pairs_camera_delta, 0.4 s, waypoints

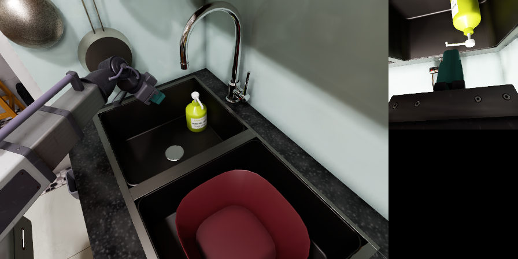R -120 -108 766, 56 31 77, -50 -62 61, 0. Camera 1367, -5 -68 -73

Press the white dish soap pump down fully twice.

position x=+2 y=+27 z=+29 rotation rx=+0.1 ry=+0.8 rz=-0.7 grip=+1
